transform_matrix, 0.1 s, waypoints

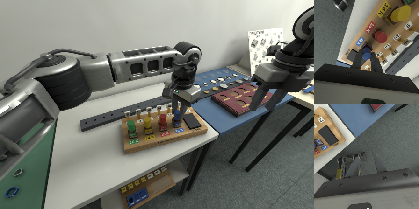R 400 -322 1002, 0 0 -100, 0 -100 0, 40. L 468 -94 920, 1 0 -100, 78 62 0, 24. Base. Camera 125 -3 1240, 78 -3 -63, -4 -100 0
right matrix: 1.000 0.003 0.001 0.400 0.003 -1.000 -0.003 -0.322 0.001 0.003 -1.000 1.002; gripper: 0.040
left matrix: -0.623 0.782 0.005 0.468 0.782 0.623 -0.002 -0.094 -0.004 0.003 -1.000 0.920; gripper: 0.024
base: 0.000 0.000 0.000

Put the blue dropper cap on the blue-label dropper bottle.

right matrix: 1.000 0.003 0.001 0.401 0.003 -1.000 -0.003 -0.321 0.001 0.003 -1.000 1.002
left matrix: -0.587 0.810 0.004 0.468 0.810 0.587 -0.001 -0.093 -0.003 0.003 -1.000 0.919; gripper: 0.020
base: 0.001 0.000 -0.001
